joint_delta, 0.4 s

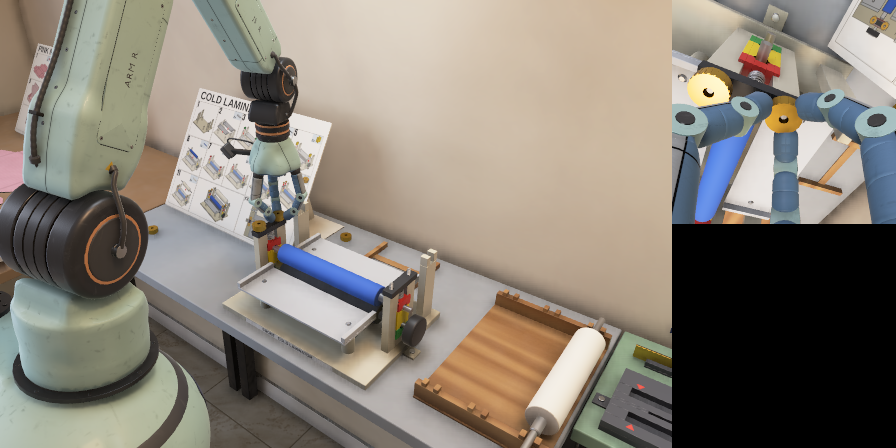R joints -14 16 119 -3 38 22, 387 97 151, 0 -1 -100, 99 -10 0, 18, tips 0 -17 146, 14 9 146, -14 10 146. Torso joints 279. Base. Camera -254 -571 644, 67 55 -49, 63 -77 0

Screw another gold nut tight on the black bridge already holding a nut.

R501499501504501964485t500513493i483488489m516487490 B500500500
